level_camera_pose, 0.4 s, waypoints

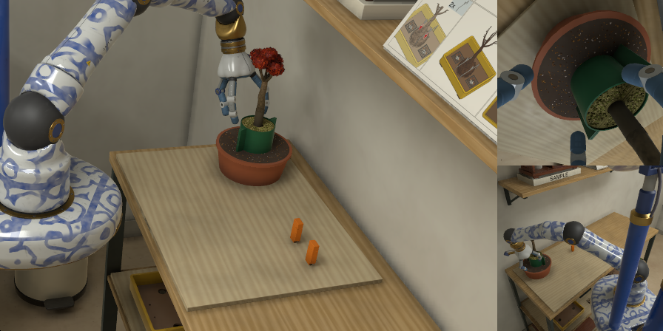R 116 924 1798, 26 93 -25, 66 -36 -66, 93, tips 0 -57 146, 47 25 147, -48 25 147. Base. Camera 1071, 7 51 86, 99 -14 0
R529731699526593475566464434093t500500500i500500500m500500500 B500500500

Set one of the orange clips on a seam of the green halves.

R527729701526593475566464434095t500501500i501502499m499502499
